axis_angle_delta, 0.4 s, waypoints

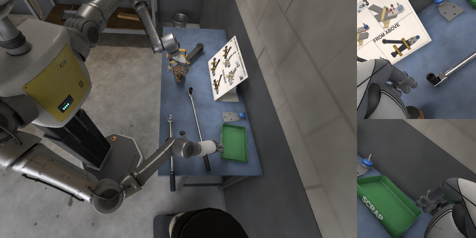R 747 64 169, 22 16 -96, 85 45 27, 104, tips 9 -10 133, 25 112 135, 6 113 135, -11 113 131. L 433 514 200, -23 -11 -97, -88 -41 26, 104, tips 9 10 133, 25 -112 135, 7 -113 135, -11 -113 131. Base. Camera 621 -293 1025, -8 49 -87, 96 28 7

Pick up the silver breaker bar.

right position: -1.3 -1.5 -1.8; rotation: -0.07 0.66 -0.74 8.5; thumb: 0.0 0.0 0.0; index: 0.0 0.0 0.0; middle: 0.0 0.0 0.0; ring: 0.0 0.0 0.0
left position: 0.1 0.1 0.0; thumb: 0.0 0.0 0.0; middle: 0.0 0.0 0.0
base: 0.0 0.0 0.0
